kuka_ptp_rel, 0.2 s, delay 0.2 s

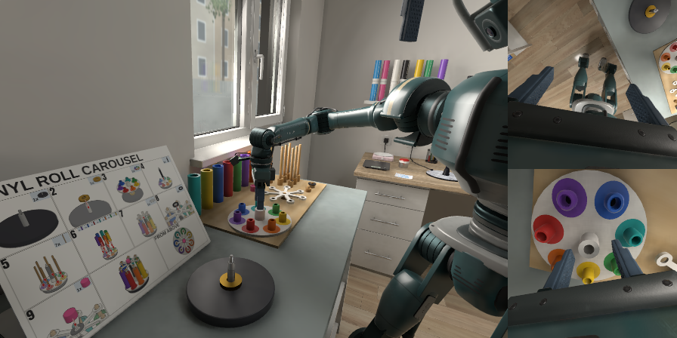R joints 49 73 -58 101 -103 84 -141, 416 -409 75, 0 0 -100, -23 -97 0, 57. L joints 153 21 -121 80 -34 100 -133, 400 115 503, 0 0 -100, 0 -100 0, 110. Torso joints 427. Base. Camera 699 343 426, -31 -91 -29, -95 32 4

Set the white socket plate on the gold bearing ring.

R: PTP_REL {A1 -0.26, A2 -0.20, A3 -0.16, A4 -0.17, A5 -0.26, A6 -0.36, A7 0.05}
